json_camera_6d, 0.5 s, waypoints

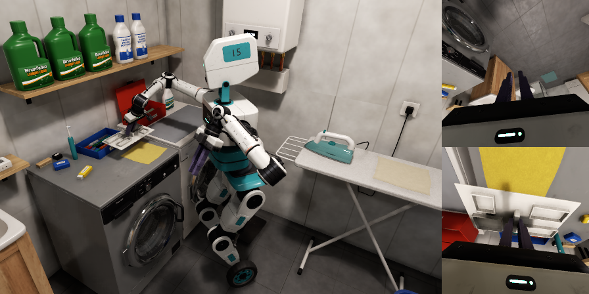R -540 -88 1735, -45 61 65, -49 44 -75, 13. L -111 96 1198, -43 88 17, 59 42 -69, 18. Base. Camera 939, 3 -86 -51
{"right": {"position": [-0.540, -0.088, 1.735], "rotation": [0.748, 0.656, -0.103, -0.492, 0.443, -0.749], "gripper": 0.013}, "left": {"position": [-0.111, 0.096, 1.198], "rotation": [0.685, 0.198, 0.702, 0.585, 0.425, -0.691], "gripper": 0.018}, "base": [0.000, 0.000, 0.000]}

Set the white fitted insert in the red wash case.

{"right": {"position": [-0.540, -0.202, 1.901], "rotation": [0.738, 0.669, -0.091, -0.505, 0.457, -0.733], "gripper": 0.000}, "left": {"position": [-0.111, 0.096, 1.198], "rotation": [0.684, 0.199, 0.702, 0.586, 0.424, -0.691], "gripper": 0.018}, "base": [0.000, 0.000, 0.000]}
